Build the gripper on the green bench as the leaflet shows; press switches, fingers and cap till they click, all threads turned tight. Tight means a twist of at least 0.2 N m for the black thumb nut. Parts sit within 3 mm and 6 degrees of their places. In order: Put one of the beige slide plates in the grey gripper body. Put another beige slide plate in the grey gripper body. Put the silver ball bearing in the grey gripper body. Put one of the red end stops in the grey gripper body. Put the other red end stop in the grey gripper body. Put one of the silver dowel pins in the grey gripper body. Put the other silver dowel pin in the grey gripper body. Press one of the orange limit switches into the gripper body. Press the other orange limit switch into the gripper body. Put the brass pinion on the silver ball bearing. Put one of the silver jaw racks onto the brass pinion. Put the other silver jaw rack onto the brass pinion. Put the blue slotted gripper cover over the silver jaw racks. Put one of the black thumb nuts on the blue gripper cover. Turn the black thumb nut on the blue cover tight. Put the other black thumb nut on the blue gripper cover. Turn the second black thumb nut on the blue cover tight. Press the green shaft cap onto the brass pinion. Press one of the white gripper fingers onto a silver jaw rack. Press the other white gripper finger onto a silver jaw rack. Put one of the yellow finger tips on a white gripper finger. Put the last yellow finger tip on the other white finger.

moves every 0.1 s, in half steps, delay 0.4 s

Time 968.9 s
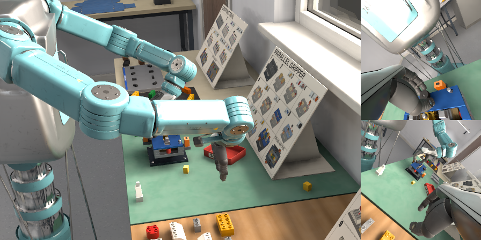C525 R513660515500600500486500599018t515524624i515570626m506543574e454597474 L466672597495600497583506556029t521476624i523431625m506431625e440613655

L500472500
L500466500
L500470500
hold
hold
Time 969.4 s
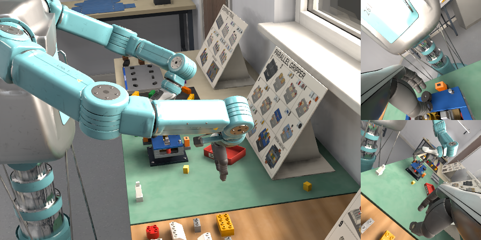C525 R513660515500600500486500599018t515524624i515570626m506543574e454597474 L466669597495600497583506556032t515477624i524430625m507429625e440612656

L500500500
hold
L497494506500498500500t500499500
L492482517500494498500t500494499i499502500m500502500
L483480538500488500500t500498500i500501500m500501500
L472494563500480500500t500496499i500501500m500502500
